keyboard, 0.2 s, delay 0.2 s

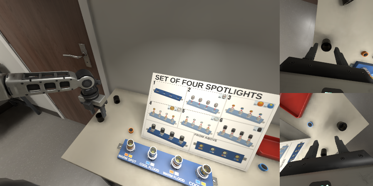R 462 397 46, 0 100 0, 52 0 -85, 54. L -207 455 351, 0 100 0, 95 0 -32, 54. Base. Camera 509, 0 67 74, 100 0 0

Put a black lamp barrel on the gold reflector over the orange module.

L> f7
